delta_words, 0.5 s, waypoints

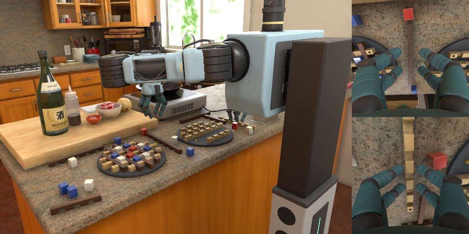R 280 439 1254, -12 99 -11, -73 -16 -67, 20, tips 19 -18 131, 19 18 131, -19 18 131, -19 -18 131. L -101 349 1091, 0 100 0, 79 0 61, 28, tips 19 22 131, 19 -22 131, -19 -22 131, -19 22 131. Base. Camera 469, -1 32 95, 100 2 0

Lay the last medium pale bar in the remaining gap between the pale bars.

R down 10 near 1 tipaway 0 open 1t500500500i500500500m500500500r500500500 L left 1 near 1 close 1t500499500i500500500m500500500r500500500 B500500500
